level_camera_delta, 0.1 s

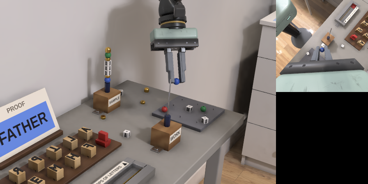R 115 425 1044, 10 86 -50, -98 0 -20, 16. Camera 572, 2 41 91, 100 -5 0

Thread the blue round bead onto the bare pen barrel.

R490465478500500500497
